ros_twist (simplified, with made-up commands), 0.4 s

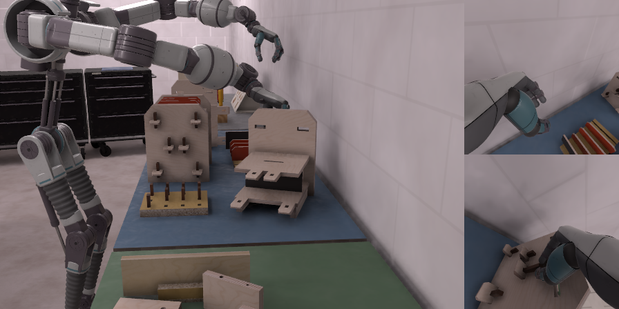R 882 -243 205, 3 -55 -84, 94 -26 21, 4, tips 21 41 153, 24 76 155, 9 54 86. L 812 356 416, -1 -47 -88, -100 2 -1, 42, tips 21 -27 153, 34 -89 154, 9 -89 154. Base. Camera 960 -1846 565, -14 95 -26, 99 14 -1

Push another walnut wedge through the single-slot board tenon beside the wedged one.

right_twist: {linear: {x: 0.001, y: 0.001, z: 0.027}, angular: {x: 0.09, y: 0.13, z: 0.07}}
right_gripper: {position: 0.000}
right_thumb: {thumb_x: 0.000, thumb_y: 0.014, thumb_z: 0.000}
right_index: {index_x: 0.004, index_y: -0.017, index_z: 0.000}
right_middle: {middle_x: 0.000, middle_y: 0.001, middle_z: 0.005}
left_twist: {linear: {x: 0.000, y: 0.000, z: 0.000}, angular: {x: 0.00, y: 0.00, z: 0.00}}
left_gripper: {position: 0.042}
left_thumb: {thumb_x: 0.000, thumb_y: 0.000, thumb_z: 0.000}
left_index: {index_x: 0.000, index_y: 0.000, index_z: 0.000}
left_middle: {middle_x: 0.000, middle_y: 0.000, middle_z: 0.000}
cmd_vel: {linear: {x: 0.000, y: 0.000}, angular: {z: 0.000}}
